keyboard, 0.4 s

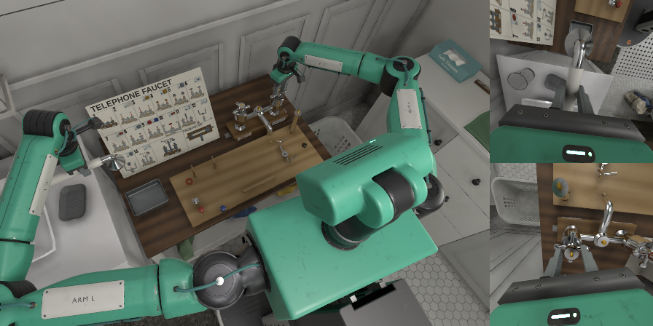R 206 959 851, -1 100 0, -71 -1 -71, 38. L -405 798 387, 0 100 0, 49 0 -87, 23. Base. Camera 1141, 6 88 46, 100 -7 0

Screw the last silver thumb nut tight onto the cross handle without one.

R> q1 x38 L> x23
